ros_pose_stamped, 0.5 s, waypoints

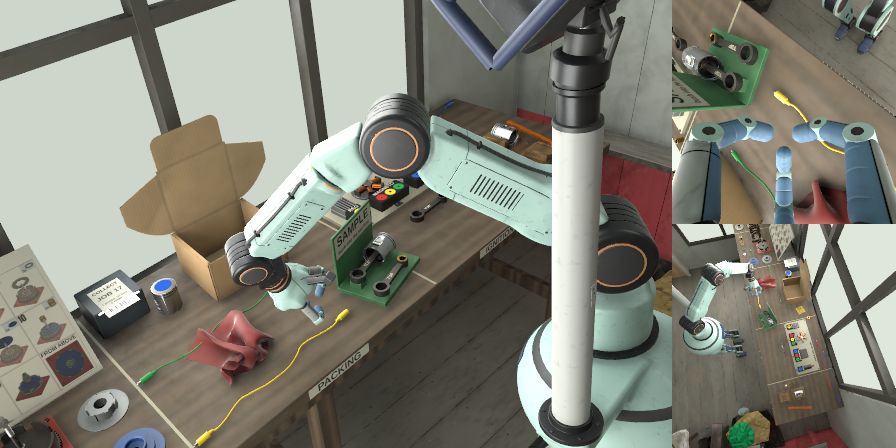R 458 224 87, 3 -54 -84, -8 84 -54, 23, tips 0 -21 132, 16 9 132, -16 9 132. Base. Camera -290 789 947, 62 -53 -58, -71 -70 -11
pose: {position: {x: 0.4576, y: 0.2244, z: 0.0872}, orientation: {x: -0.044, y: 0.959, z: -0.280, w: 0.004}}
gripper: {position: 0.0226}
thumb: {thumb_x: 0.0000, thumb_y: -0.0207, thumb_z: 0.1320}
index: {index_x: 0.0161, index_y: 0.0093, index_z: 0.1318}
middle: {middle_x: -0.0161, middle_y: 0.0093, middle_z: 0.1318}
base: {forward: 0.0000, left: 0.0000, turn_left: 0.000}

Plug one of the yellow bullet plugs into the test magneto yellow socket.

pose: {position: {x: 0.4615, y: 0.2210, z: 0.0569}, orientation: {x: -0.028, y: 0.954, z: -0.297, w: 0.011}}
gripper: {position: 0.0252}
thumb: {thumb_x: 0.0000, thumb_y: -0.0211, thumb_z: 0.1321}
index: {index_x: 0.0185, index_y: 0.0101, index_z: 0.1327}
middle: {middle_x: -0.0185, middle_y: 0.0101, middle_z: 0.1327}
